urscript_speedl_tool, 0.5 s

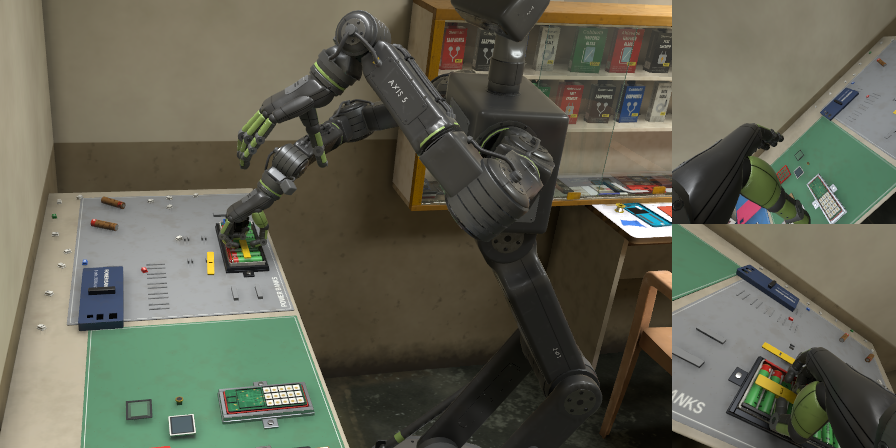R -145 812 1564, 5 99 -9, -98 3 -20, 12, tips 17 28 107, 17 66 108, 7 43 74, -10 41 65, -21 40 59. L -48 428 1135, 0 100 0, 100 0 7, 96, tips 15 12 123, 21 -106 124, 4 -106 125, -13 -107 122, -28 -104 102. Base. Camera 840, 3 43 90, 100 -7 0

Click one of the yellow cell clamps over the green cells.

speedl(in_tool([0.005, -0.040, 0.013, 0.20, -0.21, -0.08]), a=5) # right
rq_move(223) # right
set_thumb([0.000, 0.000, 0.000]) # right
set_index([0.000, 0.000, 0.000]) # right
set_middle([0.000, 0.000, 0.000]) # right
set_ring([0.000, -0.002, 0.001]) # right
set_little([-0.001, -0.002, 0.001]) # right
speedl(in_tool([-0.001, 0.000, 0.000, 0.00, 0.00, 0.00]), a=5) # left
rq_move(0) # left
set_thumb([0.000, 0.000, 0.000]) # left
set_index([0.000, 0.000, 0.000]) # left
set_middle([0.000, 0.000, 0.000]) # left
set_ring([0.000, 0.000, 0.000]) # left
set_little([0.000, 0.000, 0.000]) # left
set_base([0.000, 0.000, 0.000])
